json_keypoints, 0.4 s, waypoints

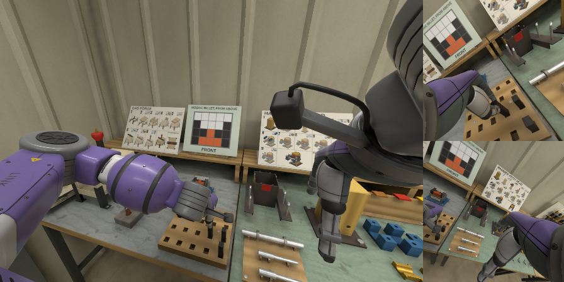R 409 -17 1103, 0 0 -100, 100 0 0, 96, tips 15 -12 123, 21 106 124, 4 106 125, -13 107 122. L 496 222 858, 5 1 -100, -95 -29 -5, 1, tips 15 -35 124, 16 -59 125, 7 -44 71, -10 -40 63. Base. Camera 189 46 1276, 82 46 -34, 49 -87 0
{"right": {"points": [408.6, -17.3, 1223.4, 350.7, -17.2, 1103.3, 466.7, -17.3, 1103.4], "thumb": [15.0, -12.1, 123.1], "index": [21.1, 105.7, 124.2], "middle": [3.9, 106.3, 125.3], "ring": [-12.5, 106.7, 121.6]}, "left": {"points": [490.7, 220.5, 977.4, 486.4, 218.9, 857.0, 506.3, 225.0, 858.0], "thumb": [15.0, -35.5, 123.9], "index": [16.3, -59.0, 125.0], "middle": [6.6, -43.5, 71.3], "ring": [-9.8, -40.4, 63.0]}, "base": [0.0, 0.0, 0.000]}

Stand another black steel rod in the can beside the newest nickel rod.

{"right": {"points": [408.0, -17.5, 1223.0, 350.0, -17.5, 1103.0, 466.0, -17.6, 1103.0], "thumb": [14.9, -12.0, 123.1]}, "left": {"points": [517.1, 235.0, 1037.4, 513.0, 233.7, 917.0, 532.0, 239.6, 918.0], "thumb": [18.0, -62.4, 112.5], "index": [20.7, -33.1, 113.1], "middle": [6.5, -43.6, 67.4], "ring": [-9.8, -40.5, 59.0]}, "base": [-0.4, 0.0, 0.000]}
